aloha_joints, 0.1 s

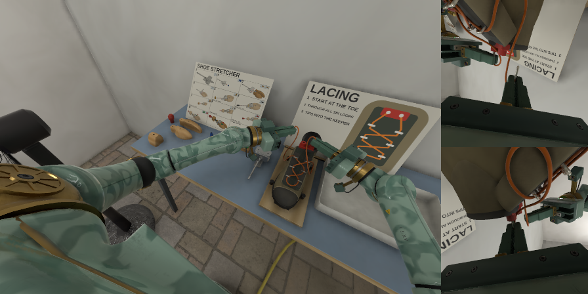R joints 46 15 -34 68 129 -51 111, 627 -15 196, 40 92 0, -92 40 -1, 3. L joints 40 30 -43 93 76 -12 153, 622 72 213, 72 -69 -1, 69 72 1, 3. Torso joints 337. Base. Camera 134 43 574, 58 37 -72, 54 -84 0
[0.699, 0.520, -0.750, 1.620, 1.333, -0.215, 2.665, 0.03, 0.798, 0.263, -0.585, 1.185, 2.245, -0.883, 1.931, 0.03, 0.337, 0.000, 0.000, 0.000]

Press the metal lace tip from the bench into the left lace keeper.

[0.700, 0.520, -0.750, 1.619, 1.334, -0.216, 2.665, 0.00, 0.800, 0.269, -0.595, 1.187, 2.236, -0.880, 1.945, 0.00, 0.336, 0.000, 0.000, 0.000]
